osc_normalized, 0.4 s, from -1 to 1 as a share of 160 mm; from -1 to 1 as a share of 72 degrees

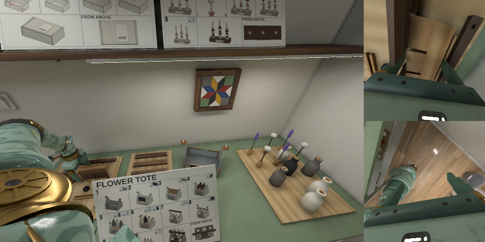R 312 -441 1064, 0 0 -100, 0 -100 0, 110. L 157 745 833, 1 -1 -100, 73 68 0, 93. Base. Head 35 34. Camera 117 50 1459, 68 48 -56, 57 -82 0

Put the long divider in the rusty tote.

[0.000, 0.000, 0.000, 0.000, 0.000, 0.000, -1.00, 0.000, -0.003, -0.005, -0.004, -0.003, -0.002, -0.38, 0.000, 0.000, 0.000, 0.000, 0.000]
